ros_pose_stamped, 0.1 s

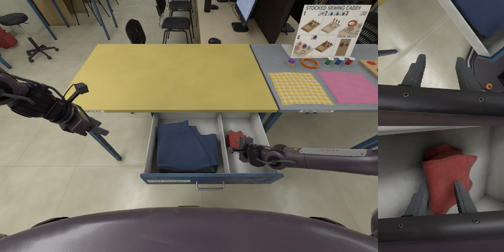R 488 -262 43, 63 0 -78, 78 0 63, 39. L 430 323 290, 25 -23 -94, -69 -72 -1, 47. Base. Head 0 55. Camera 126 1 740, 57 0 -82, 0 -100 0
right_pose: {position: {x: 0.4877, y: -0.2622, z: 0.0432}, orientation: {x: 0.666, y: 0.668, z: 0.236, w: 0.234}}
right_gripper: {position: 0.0394}
left_pose: {position: {x: 0.4302, y: 0.3235, z: 0.2895}, orientation: {x: 0.913, y: -0.368, z: 0.163, w: 0.062}}
left_gripper: {position: 0.0465}
base: {forward: 0.0000, left: 0.0000, turn_left: 0.000}
head: {pan: -0.001, tilt: 0.961}

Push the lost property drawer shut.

right_pose: {position: {x: 0.4845, y: -0.2619, z: 0.0446}, orientation: {x: 0.666, y: 0.668, z: 0.237, w: 0.234}}
left_pose: {position: {x: 0.4302, y: 0.3234, z: 0.2895}, orientation: {x: 0.913, y: -0.368, z: 0.164, w: 0.063}}
